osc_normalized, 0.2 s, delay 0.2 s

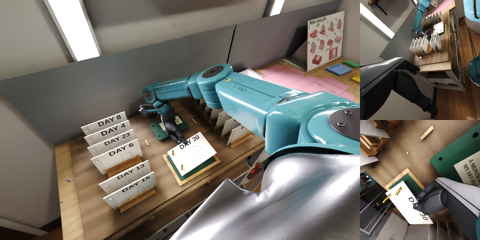R 371 -307 871, -99 3 -10, 10 -8 -99, 0, tips 16 41 124, 21 55 125, 4 53 124. L 361 330 1055, 0 0 -100, -49 87 0, 96, tips 15 12 123, 21 -106 124, 4 -106 125. Base. Head -42 48. Camera 118 -53 1389, 50 -45 -74, -67 -74 0

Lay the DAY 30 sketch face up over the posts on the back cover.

[-0.010, -0.002, -0.031, -0.042, -0.226, 0.012, 0.95, 0.001, -0.011, 0.002, 0.000, 0.015, 0.001, -0.001, 0.013, 0.004, 0.000, 0.000, 0.000, 0.000, 0.000, 0.000, -1.00, 0.000, 0.000, 0.000, 0.000, 0.000, 0.000, 0.000, 0.000, 0.000, 0.000, 0.000, 0.000, 0.000, 0.000]
